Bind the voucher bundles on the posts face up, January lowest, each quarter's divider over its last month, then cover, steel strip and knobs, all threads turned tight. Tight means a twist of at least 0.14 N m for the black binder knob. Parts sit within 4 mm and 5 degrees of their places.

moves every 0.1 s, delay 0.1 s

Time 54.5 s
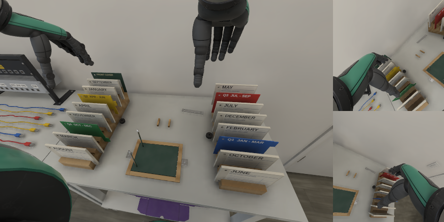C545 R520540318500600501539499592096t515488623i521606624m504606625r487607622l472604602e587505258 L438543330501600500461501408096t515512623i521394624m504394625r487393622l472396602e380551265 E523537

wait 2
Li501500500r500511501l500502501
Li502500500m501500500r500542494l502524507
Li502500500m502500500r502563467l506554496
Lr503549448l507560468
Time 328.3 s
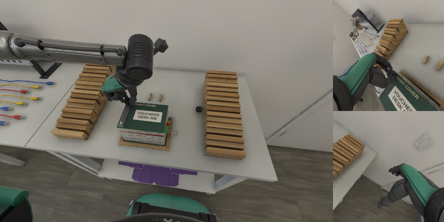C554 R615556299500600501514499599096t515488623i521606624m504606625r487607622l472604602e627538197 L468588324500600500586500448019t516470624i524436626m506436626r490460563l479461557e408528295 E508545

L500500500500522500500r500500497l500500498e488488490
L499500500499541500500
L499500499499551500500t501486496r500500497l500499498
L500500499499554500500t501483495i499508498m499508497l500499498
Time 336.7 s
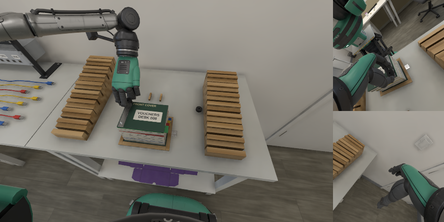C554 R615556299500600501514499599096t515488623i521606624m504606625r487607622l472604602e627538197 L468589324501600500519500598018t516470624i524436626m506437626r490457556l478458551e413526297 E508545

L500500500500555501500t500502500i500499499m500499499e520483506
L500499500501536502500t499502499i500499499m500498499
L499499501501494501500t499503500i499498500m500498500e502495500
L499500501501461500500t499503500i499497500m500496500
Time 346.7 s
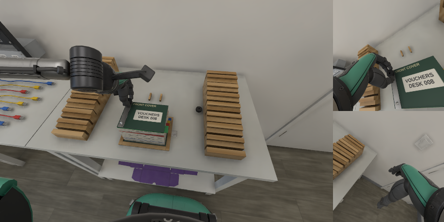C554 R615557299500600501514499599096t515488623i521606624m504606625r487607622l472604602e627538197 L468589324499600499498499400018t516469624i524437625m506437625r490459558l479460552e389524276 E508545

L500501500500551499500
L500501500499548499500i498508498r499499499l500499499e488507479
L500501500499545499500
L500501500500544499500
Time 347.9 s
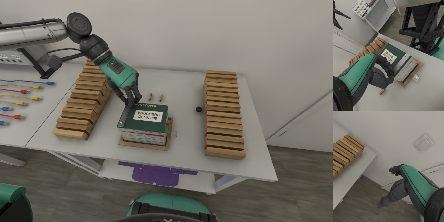C554 R615556299500600501514499599096t515488623i521606624m504606625r487607622l472604602e627538197 L468589325500600501416499554018t516469624i524437625m506437625r490457556l478458551e391529280 E508545

L501500501499555501500e539494533
L501500501499554501500t499482494m500508497e539490528
L501500501499554501500
L501500500499555501500t499489497i499505498m500505498e533496519
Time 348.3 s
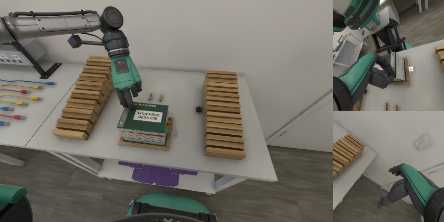C554 R615556299500600501514499599096t515488623i521606624m504606625r487607622l472604602e627538197 L468589325500600501478500598018t516469624i524437625m506437625r490457556l478458551e406526293 E508545

L501500500499555501500t500498500i500501500m500501500
L501499500500554501500t500501500i500499500m500499500e525492511
L501499500500554501500t500501500i500499500m500499500e520484506
L500500500500539501500t500502500i500498500m500498500e515483503
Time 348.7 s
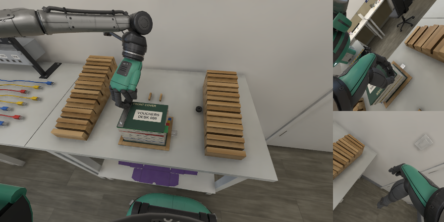C554 R615556299500600501514499599096t515488623i521606624m504606625r487607622l472604602e627538196 L468589324501600500553499585021t516471624i524435625m506435625r490457556l478458551e417524299 E508545

L500500500500499501500t500502500m500498500
L500500501501463501500i500499500e494502498
L499500501500448500500
L499500500500446500500e477505490
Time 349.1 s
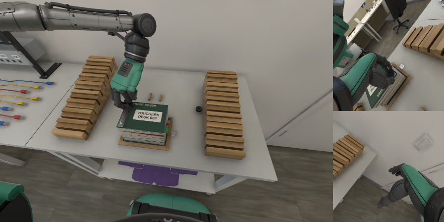C554 R615556299500600501514499599096t515488623i521606624m504606625r487607622l472604602e626538197 L468589324499600501543500590025t516473624i524433625m506433625r490457556l478458551e419521300 E508545

L499500499501446500500
L499500499501446500500r500501501l500501501
L499500499501446499500t499501500m500499500r500501502
L499500500501446499500i500499500r500502506l500501504
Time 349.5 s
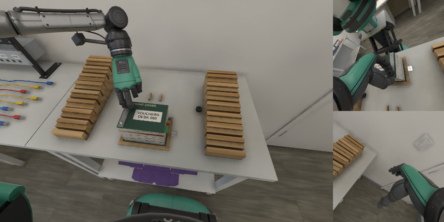C554 R615556299500600501514499599096t515488623i521606624m504606625r487607622l472604602e626538197 L468589324499600500467499594025t516473624i524433625m506433625r490457556l478459551e408524294 E508545

L500499500501446499500t499501500r500501504e462503468
L500499499501446499500t500501500m501499500r500501507l501501506
L500499498501446500500t500501500r500501505e465502461
L499500498501447500500r500501503l501501504
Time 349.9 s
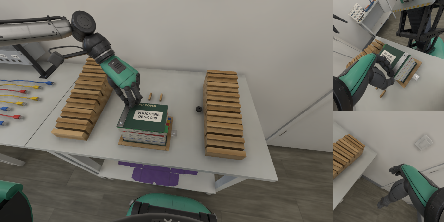C554 R615556299500600501514499599096t515488623i521606624m504606625r487607622l472604602e627538196 L468589325499600500410499544027t515474624i524432625m506432625r490459563l478460557e393526282 E508545

L500499499502448500500r500500502
L500500499501449499500r500500501
L501499499501452499500
L501500499501455500500
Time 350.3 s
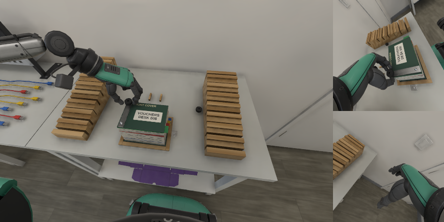C554 R615557299500600501514499599096t515488623i521606624m504606625r487607622l472604602e627538197 L467589325499600500404499471028t515474624i524432625m507432625r490460566l479461560e382528267 E508545

L501499499501456500500
L501499499501456500500e499506496
L500499500501454500500
Re501502501 L500500501501450500500e510501521
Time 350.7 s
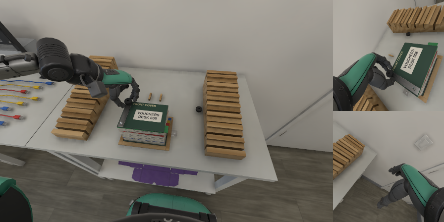C554 R615556299500600501514499599096t515488623i521606624m504606625r487607622l472604602e627538197 L468589324500600500439500420028t515474624i524432625m507432625r490460566l479461560e380530262 E508545

L501498501501446500500
L501499500501445500500
L500499501501445501500t500496500i500504500m500504500
L500500501500445501500i500505500m500505500
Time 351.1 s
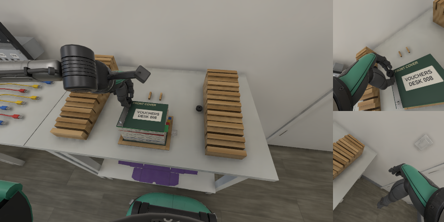C554 R615555299500600501514499599096t515488623i521606624m504606625r487607622l472604602e627537196 L468588323501600501511500401028t515474624i524432625m507432625r490460566l479461560e386528273 E508545

L500500501500446501500t500496500i500505500m500505500e546491544
L501500500500446502500t500496500i500505500m499500500e546490538
L500499500500453502500t500498499i499501499m500501499e540483527
L500500499499473502500t502489497i499504498m500505498r500500498l500500498
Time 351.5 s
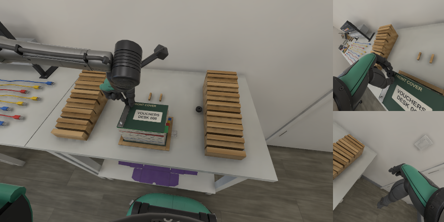C554 R615556299500600501514499599096t515488623i521606624m504606625r487607622l472604602e627538196 L468589324501600501577500436021t514471625i524437626m506435625r490460566l479461560e403525291 E508545

L500499499499491501500t503483495i498507498m500509497r500500497
Lt503487497i499506499m499507498r500500497l501500497
Li499507498r500500497
L499500500500508500500t502487496i499508497r500500497l501499497e497492496
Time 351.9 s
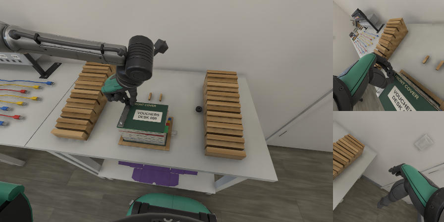C554 R615556299500600501514499599096t515488623i521606624m504606625r487607622l472604602e627538196 L468589324500600500585500448019t515470624i524436626m506436625r490460563l479461557e409522295 E508545

L499500500500528500500t501486496r500500497e484486486
L499500499499545500500r500500497l500500498
L499500499499553500500t501484495m500506497r500499497l500500498
L499500499499554500500t501483494i498509497m500507497l500500498
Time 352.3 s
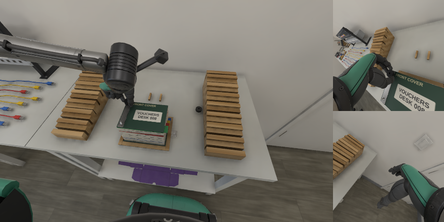C554 R615557299500600501514499599096t515488623i521606624m504606625r487607622l472604602e626538197 L468589324500600500555500416018t516470624i524437625m506437625r490460559l479460554e403519290 E508545

L500500500499554500500t500482494r500499498l500499498
L500500500499554499500i498510497
L500500500500553499500r499499499l500499499
L500500500500551499500
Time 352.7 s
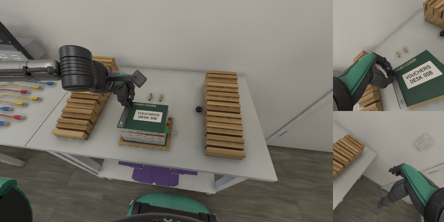C554 R615557299500600501514499599096t515488623i521606624m504606625r487607622l472604602e627538196 L468589324499600499480499402018t516469624i523437625m505437625r490459557l479459552e385526272 E508545

L500500500499548499500
L500500500499545499500t500483494m501508497r500499499l500499499
L500501500500544499500
L500501500500544500500
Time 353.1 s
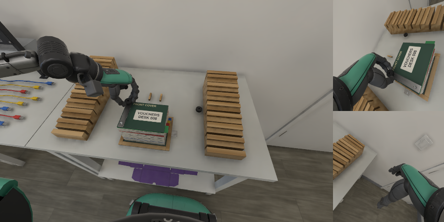C554 R615556299500600501514499599096t515488623i521606624m504606625r487607622l472604602e627538196 L468589324499600500423499436018t515470624i523437625m506437625r490458556l478458551e380531262 E508545

L500500500500545500500
L500501500499549500500e514491527
L500500501499553500500
L500500501499554500500
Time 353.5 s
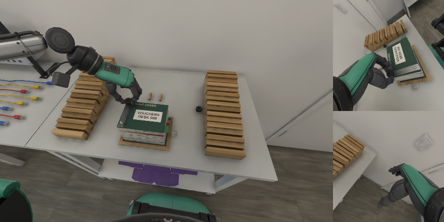C554 R615556299500600501514499599096t515488623i521606624m504606625r487607622l472604602e627537196 L467588324499600501400499497018t515470624i523437625m507437625r490458556l478458551e383529268 E508545

L501500501499554500500
L501500500499555500500e534498539
L500500500499555500500t499482494m499507497r500499500
L501500501499555501500e539494533
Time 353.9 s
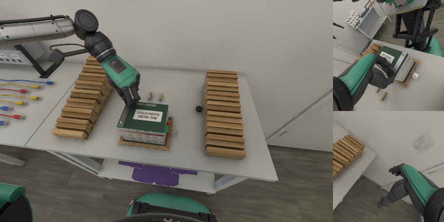C554 R615556299500600501514499599096t515488623i521606624m504606625r487607622l472604602e627538196 L468589324500600501427500568018t516470624i523437625m507437625r490458556l478458551e394528283 E508545

L501499501500555501500
L501499500500555501500
L501499500500554501500t499488497i499506499m500504499e532497519
L501499500500555501500t500497500i500501500m500501500
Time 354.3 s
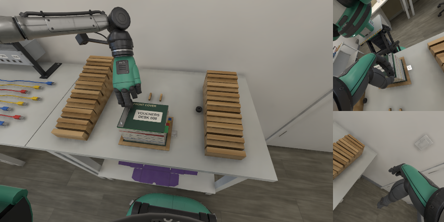C554 R615556299500600501514499599096t515488623i521606624m504606625r487607622l472604602e627538196 L468589324501600500496500600018t516470624i523437625m506437624r490457556l478458550e409527295 E508545

L501499500500555501500t500501500i500499500m500499500e525491511
L501499500500555502500t500502500e522484507
L500499500500542502500t499502499i500499499m500498499e515482503
L499499501500503501500t499502500i500499500m500498500
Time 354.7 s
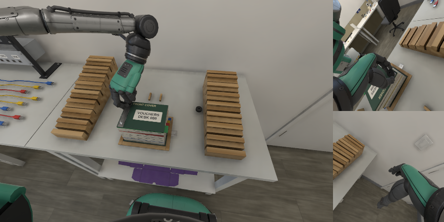C554 R615556299500600501514499599096t515488623i521606624m504606625r487607622l472604602e626538196 L469589324500600500566500575022t516472624i524434626m506436625r490457556l478458550e419523300 E508545

L498500501501466501500m500498500e492502497
L498500501501449500500t500501500
L499501500501446500500e479504491
L500501499501446500500t500501500m500499500r500501502l500501501
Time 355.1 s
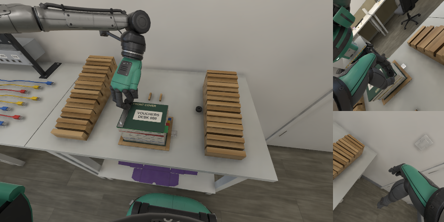C554 R615556299500600501514499599096t515488623i521606624m504606625r487607622l472604602e627537196 L468589324500600500527500596025t516473624i524433626m506433625r490457556l478458550e417522299 E508545

L500499500501446500500r500504504l500501503
L499500499500446499500i500499500r500501505l501502506
L498500499501446499500r500501503l501501504
L499500499501446499500m501499501r500500502e462504469
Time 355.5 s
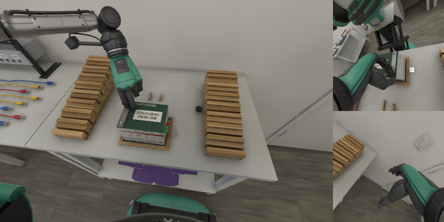C554 R615556299500600501514499599096t515488623i521606624m504606625r487607622l472604602e626537196 L468589324499600500451499587027t516474624i524432626m506433625r490459560l478460555e405525292 E508545

L499499499501446499500r500500502l500500502
L500500499501446500500t499501500r500500502
L500499499501446500500r500500502e469503461
L500499499501447499500r500500502l500500502
